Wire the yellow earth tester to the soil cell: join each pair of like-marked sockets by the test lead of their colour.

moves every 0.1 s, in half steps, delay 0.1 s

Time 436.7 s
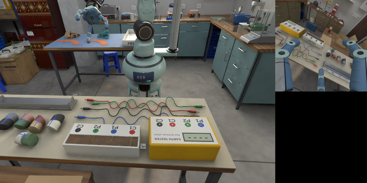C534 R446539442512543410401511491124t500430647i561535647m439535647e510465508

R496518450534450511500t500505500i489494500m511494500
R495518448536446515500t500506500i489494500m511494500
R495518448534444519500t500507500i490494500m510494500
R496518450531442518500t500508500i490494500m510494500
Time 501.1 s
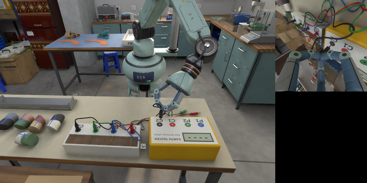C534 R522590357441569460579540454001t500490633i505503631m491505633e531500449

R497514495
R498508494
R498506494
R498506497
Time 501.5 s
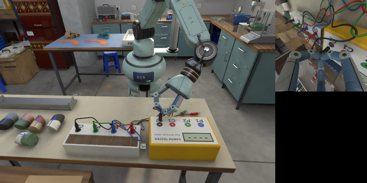C534 R522592356440569459579540453001t500490633i505503631m491505633e531501448

R499506498
R500508500
R500506500
hold
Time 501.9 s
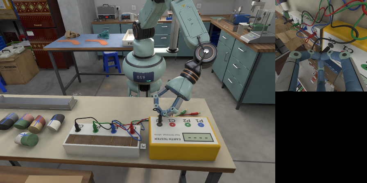C534 R522594355440569459579541453001t500490633i505503631m491505633e531502447

Rm504498498
hold
R500502500t500503498
R500508500
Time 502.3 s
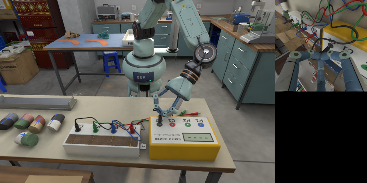C534 R522594355440569459579540453001t500490633i505503631m491505633e531502447

R500514500i498499499m504498497
R500516500
R500518500t500504498m505498497
R500518500t500504497i497498498m506497496
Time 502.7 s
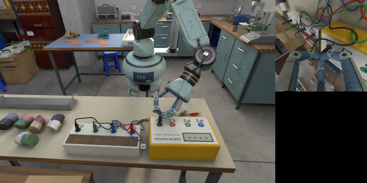C534 R522596355440569459578540453001t500490633i505503631m491504633e531503447

R498522501
R497524499
R499522498
R497520499
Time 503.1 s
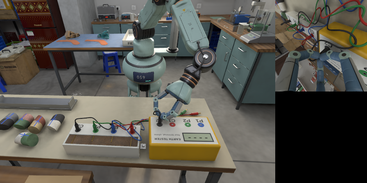C534 R522599356440569459579540453002t500488634i504502630m489504633e532505446

R497516499
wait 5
R497508499
R497504499
R498502501
R498498501
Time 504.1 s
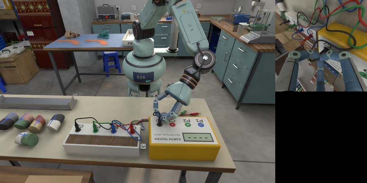C534 R522599355440569459579540453002t500488634i504502630m489504633e532505446

R498496501
R499496498i499499499
Rt500502498i502501500m503499497
R500498500t500496499i508504502m497502498
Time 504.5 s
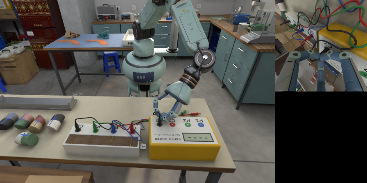C534 R522599355440569459579540453002t500489633i504503630m490505634e531505446

Rt500492499i512507502m493504499
Rt500491501m492504500
Rt500493501
Rt500496500m498501500
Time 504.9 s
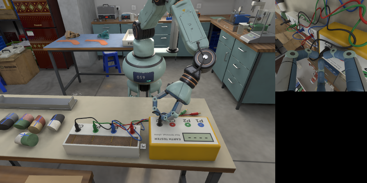C534 R522598355440569459579540453018t500483632i514508632m485508632e531504446

hold
R501498502
R509490506
R518480512502500499500
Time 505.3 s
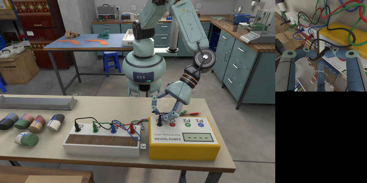C534 R522598355440569459579541453023t500479632i517510632m483510632e531504446

R531464525506500494500t500501500
R539452539511500483500
R535448558521502467500
R531450573532504453500
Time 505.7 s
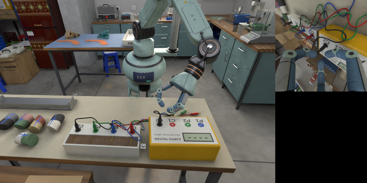C534 R528591361444574462581538455023t500480632i517510632m483510632e532498451

R528462580536504446500
R530480583540504441500
R534520564540504441500
R537560538540504441500t500501500
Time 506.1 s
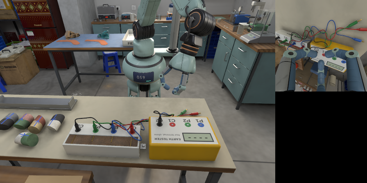C534 R536584381481597488591513460023t500480632i517510632m483510632e522486461

R534586519540504441500t500502499i497498498m503498498
R527594509540504441500t500503500i498498500m502499500
R518590505539506439500t500501499i498499499m502499499
R513582506536506441500t500502501i499500501m501500501
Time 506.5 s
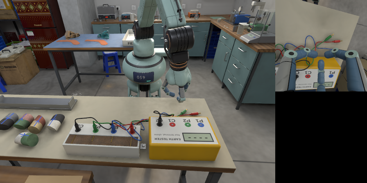C534 R543599385517598514591490459019t500482632i515509631m485508631e518495450

R509566503529504453500t500501499i498499499m502499499
R507552503521502467500t500499501i501500501m499500501
R505532504511502481500t500501499i498499499m502499499
R502516503t500499501i501500501m499500501
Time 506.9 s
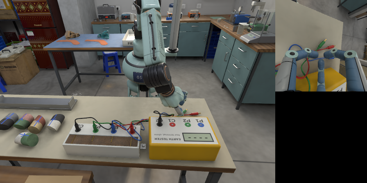C534 R547613387548581534583471452017t500483632i514508632m486508632e511513437

R499506503t500502499i498499499m502499499
Rt500500501i501500501m499501501
hold
hold
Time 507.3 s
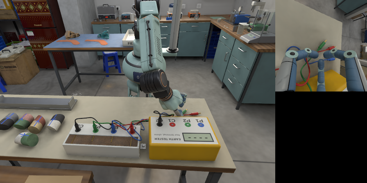C534 R547615387551579535581469451016t500483632i514508632m486508632e510515436

hold
R505502504t500497500i503502500m497502500
R511506510
R520512516
R526516521500502500500
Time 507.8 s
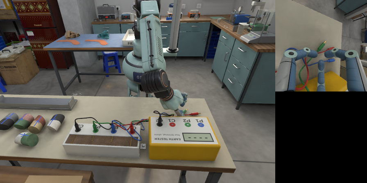C534 R548616389551579535581469451022t500481633i517509632m483510632e511515436

R528518525
R528520525500502500500
R525522520
R518522512
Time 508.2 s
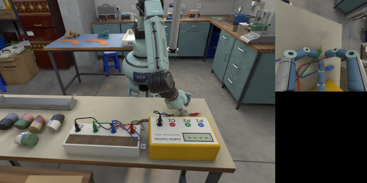C534 R555621394551579534581469450024t500480633i517510632m483510632e514514437

R510518508
R503512505
R495506503500498500500
R489502505500496500500
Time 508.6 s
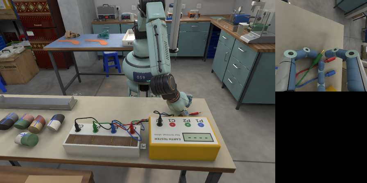C534 R556624396551579534581469450024t500480633i517510632m483510632e515515436

R484500505500494500500
R482500505500492500500
R481500500500492500500
R481500496500492500500t500503500i497499500m503498500
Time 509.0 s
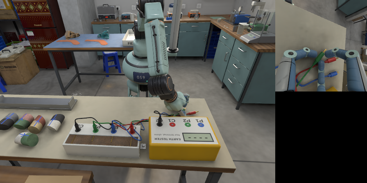C534 R553624397550579537583469454024t500480633i517510632m483510632e514515436

R481502493500492500500t500503499i497499499m502498499
R485504491500494500500t500503500i498499500m502498500
R491502494t500502499i498499499m502498499
Rt500499500i501500500m499500500
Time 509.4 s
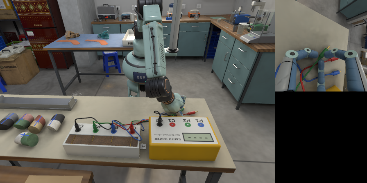C534 R549625395548579539585469458018t500483632i515509632m485509632e513517435

R499500498t500501499i497498499m502499499
Rt500499501i500500501m500500501
Rt500502500i498499499m503498499
Rt500500501i501501501m500500501
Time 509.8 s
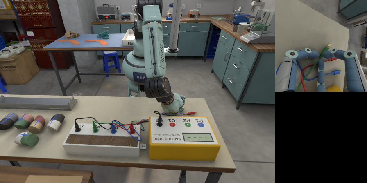C534 R549624395548579539585469458016t500483632i514508632m486508632e512517435

hold
hold
R502498503500496500500
R502496506500492500500
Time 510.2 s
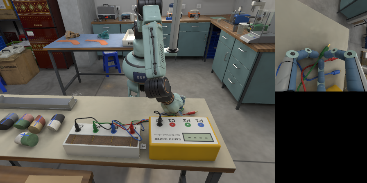C534 R549624395547579539586469459016t500484633i514508633m486508632e513517435

R499498510500488500500
R498500511500486500500
R498500508500488500500
R499500506500490500500
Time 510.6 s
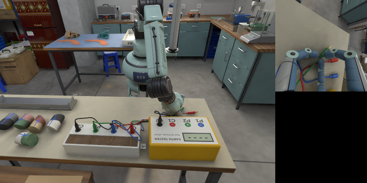C534 R548624397544579543589469467016t500484633i514508633m486508633e514517435

hold
hold
hold
R503502501501502502500
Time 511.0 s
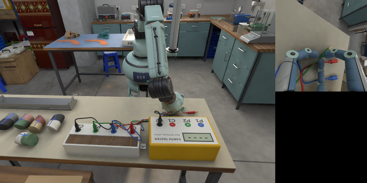C534 R548624397543579544590469469016t500484633i514508633m486508633e514518435

R507504500501506502500
R508506502500508500500
R507504503500506500500
R504502502500504500500
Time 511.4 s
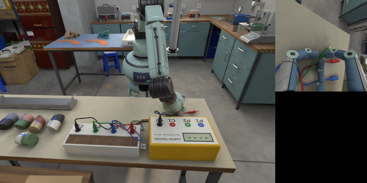C534 R550625398544579543589470465016t500484633i514508633m486508632e514518435

Rm499500500
hold
Rt500505500i496497500m504498501
hold
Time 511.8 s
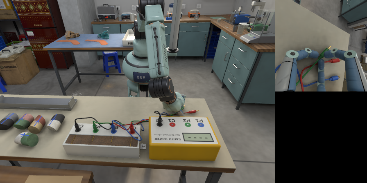C534 R550625398544579542588470464016t500484633i514508633m487508632e514517435

Rt500505500i496497500m504497500
Rt500505500i495497500m505497500
Rt500505500i495498500m504497500
Rt500501499i498499499m502498499
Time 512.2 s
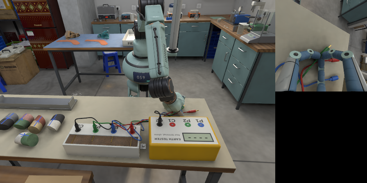C534 R550625398544579542588469464006t500490634i510505633m491506634e514517435

Rt500505496i495497496m506496495
hold
Rt500504498i497499499m504496497
R500502500
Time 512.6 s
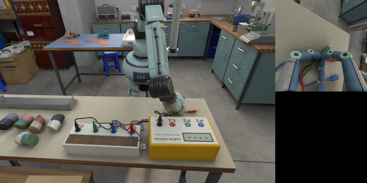C534 R550625398544579542588470464002t500491633i506503631m492506633e514517435

Rm504496497
R500502500
hold
hold
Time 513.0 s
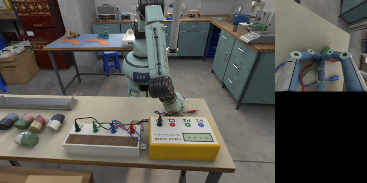C534 R550625398544579542588469464001t500491633i506504631m492506634e514517435

R500496500
R500490500
R500484500
R500478500
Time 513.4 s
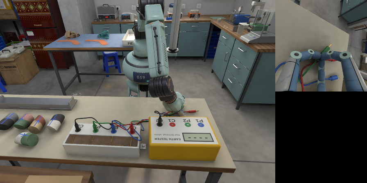C534 R550624398544579542588470464001t500491633i506504631m492506634e514517435

R500472500
R500470500
R500472500
R500476500
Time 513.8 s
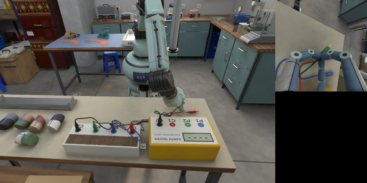C534 R550617398544579542588470464001t500491633i506504631m492506634e514512438

hold
R502496499
hold
R500500500
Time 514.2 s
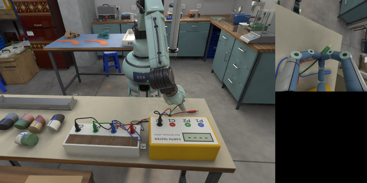C534 R550616398544579542588470464001t500491633i506504631m492506634e514511438

R498498501
R497488495495500503500
R493474490489498509500
R491452487476498522500
R488434482465498537500
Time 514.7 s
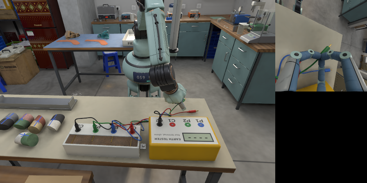C534 R549613397542582540589471466001t500491633i506504631m492506634e514508440

R488422474456498546500
R491420468452496548500t500504497i498499499m505496496
R501420461451496549500i498498499
R511424455451496549500m506495496
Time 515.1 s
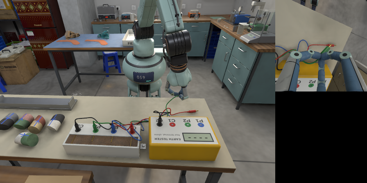C534 R546595389509599507596493474001t500491633i506504631m492506634e521487459

R515440442452498548500
R515456428451498549500
R509480418451498549500t500505497
R505500416451496549500
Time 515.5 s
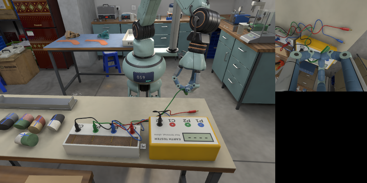C534 R548584378480595475596514475001t500490634i506503631m492506634e527485463

R501514421453496545500
R500526433460498538500
R498532453475498524500
R498534471487498513500
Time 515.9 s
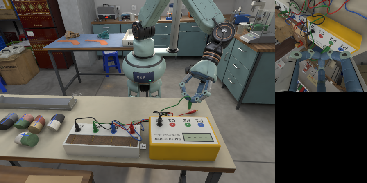C534 R548586359453569445588535468001t500491634i506503631m492506634e539497455

R496524486494500506500m505496496
R498512494t500504497i498499499
R499506498
hold
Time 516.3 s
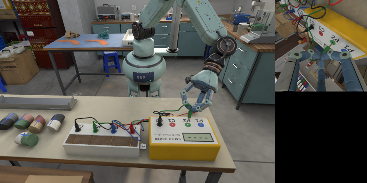C534 R548590356451565442587537467001t500491634i506503631m492506634e540500452

hold
hold
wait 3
R502508499493500504500
R501516497487500506500
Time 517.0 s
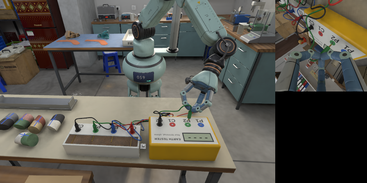C534 R547590356451565442587537467001t500491634i506503631m492506634e540500452

R502514496491500504500
R499508496497500502500
R498506494
R498506494
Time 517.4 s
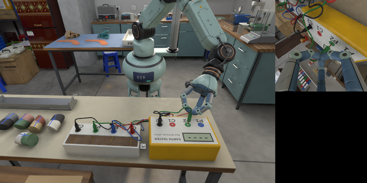C534 R547593355448560439586537464001t500491634i506503631m492506634e542503451

R499506496
R500508500
hold
R500502500
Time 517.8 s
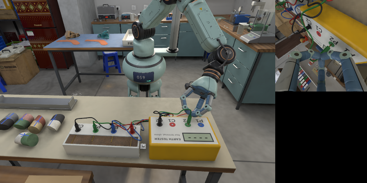C534 R547594354448560438586537464001t500491634i506503631m492506634e542504450

hold
hold
R500506500505500497500
R499512498508500495500
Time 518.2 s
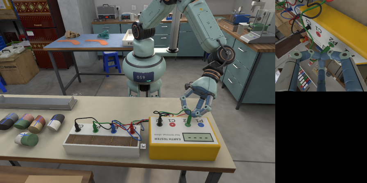C534 R547595354449560439586537465001t500491634i506503631m492506634e542504450

R497514499509500492500
R497516499511500491500
R499516498509500492500t500505497i497498498m506496495
R500518500507500493500
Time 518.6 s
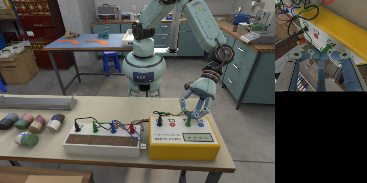C534 R547597354452566442588535467001t500490634i505503631m492505634e540504450

R500520500m507496495
R499522498t500506496
hold
R499516498
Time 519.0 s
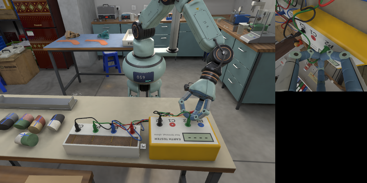C534 R547599354454569444589533468002t500489634i505502630m491505634e540504449

hold
hold
R499510498
R499506498
R499502498
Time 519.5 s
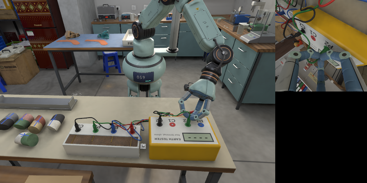C534 R547599355454569444589533468002t500489634i505502630m491505634e540504449

R499498498
R501496497
R501494497
Rt500502497i501501500m503498496
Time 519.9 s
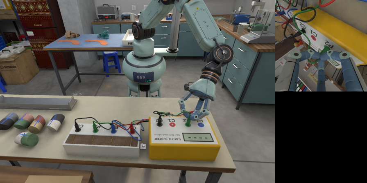C534 R547598354454569445589533468001t500490634i505503631m491506634e540504449

Rt500495499i507504501m496501498
Rt500491500i511506502m492504499
Rt500490501i510506502m491504500
Rt500494500
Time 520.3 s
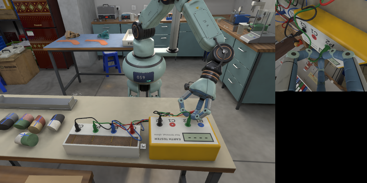C534 R547598354454569445589533468015t500484633i513507632m487508632e540504449

Rt500498499m497501500
hold
hold
R504492507
R511482514502500499500
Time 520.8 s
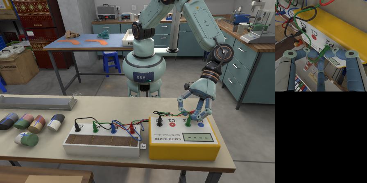C534 R547598354454569445589533468023t500480633i517510633m483509633e540504449

R520468527502502496500
R525458539506504491500
R524454551517508479500
R518456560527512464500
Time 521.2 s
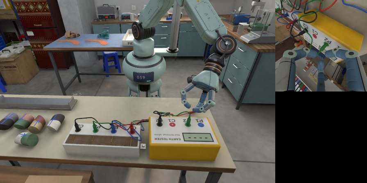C534 R552590361457574448590530467023t500480632i517510633m483509633e538496456

R511462569533514452500
R505472573537514450500
R501496571537516447500
R498524566537516447500t500501500i499500500m501500500
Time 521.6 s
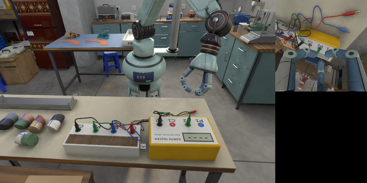C534 R554584375477592469593511464023t500480632i517510633m483509633e531487462

R493550548538516449500t500503499i496498498m503499498
R490570533537516447500t500503500i497498500m503499500
R494580520537516447500t500502499i498498498m502499499
R497580514536516448500t500499501i500500501m499500501
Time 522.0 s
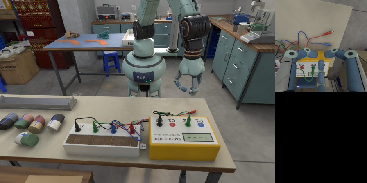C534 R554593387513599497587487453019t500482632i515509632m485509632e522487460

R502578511536516448500t500501499i497499499m502499499
R506570506532514450500t500499501i501501501m499500501
R507556503524512463500t500502499i498499499m503499499
R506542501515508476500t500501501i501500501m500500501
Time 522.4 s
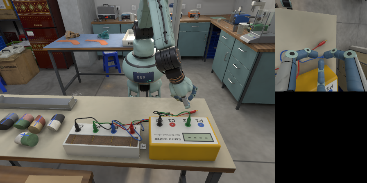C534 R556611390551584519572471437017t500483632i513508632m486508632e514504443

R504524502508504487500
R501514502
hold
hold
